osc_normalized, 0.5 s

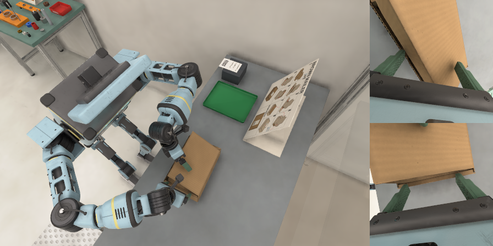R 595 -109 906, -5 45 -89, 99 12 0, 100. L 548 8 947, 37 5 -93, 82 -48 30, 109. Base. Camera 814 -254 1864, -34 39 -86, 82 56 -7

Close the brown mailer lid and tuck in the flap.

[0.000, 0.000, 0.000, 0.000, 0.000, 0.000, -0.83, -0.030, -0.005, -0.141, -0.039, 0.297, 0.006, -0.94, 0.000, 0.000, 0.000]
